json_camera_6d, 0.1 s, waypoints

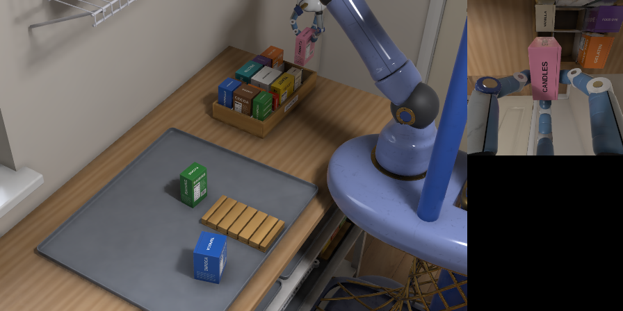R 225 -364 2088, -3 77 64, -46 -58 67, 31, tips 0 -25 147, 22 13 146, -17 10 144. Base. Camera 1273, 1 -76 -65
{"arm": {"position": [0.225, -0.364, 2.088], "rotation": [-0.886, 0.276, -0.374, -0.464, -0.577, 0.673], "gripper": 0.031, "thumb": [0.000, -0.025, 0.147], "index": [0.022, 0.013, 0.146], "middle": [-0.017, 0.010, 0.144]}, "base": [0.000, 0.000, 0.000]}

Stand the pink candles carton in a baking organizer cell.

{"arm": {"position": [0.225, -0.362, 2.090], "rotation": [-0.891, 0.263, -0.369, -0.452, -0.571, 0.685], "gripper": 0.017, "thumb": [0.001, -0.016, 0.143], "index": [0.012, 0.004, 0.141], "middle": [-0.013, 0.007, 0.143]}, "base": [0.000, -0.001, 0.000]}
